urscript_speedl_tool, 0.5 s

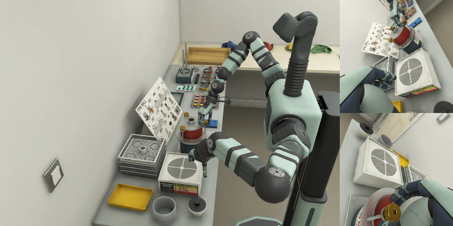R 146 909 1272, 1 100 0, -79 1 -62, 36, tips 13 15 104, 20 63 105, 5 64 105, -8 34 56. L 79 824 850, 0 100 0, 31 0 -95, 81, tips 13 11 103, 18 -89 104, 3 -90 105, -11 -90 102. Base. Camera 1118, -3 55 84, 100 5 0

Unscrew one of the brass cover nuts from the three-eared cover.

speedl(in_tool([-0.003, 0.000, 0.001, 0.01, 0.00, 1.55]), a=5) # right
rq_move(141) # right
set_thumb([0.000, 0.000, 0.000]) # right
set_index([0.000, 0.000, 0.000]) # right
set_middle([0.000, 0.000, 0.000]) # right
set_ring([0.000, 0.000, 0.000]) # right
speedl(in_tool([-0.001, 0.000, 0.000, 0.00, 0.00, 0.00]), a=5) # left
rq_move(0) # left
set_thumb([0.000, 0.000, 0.000]) # left
set_index([0.000, 0.000, 0.000]) # left
set_middle([0.000, 0.000, 0.000]) # left
set_ring([0.000, 0.000, 0.000]) # left
set_base([0.000, 0.000, 0.000])
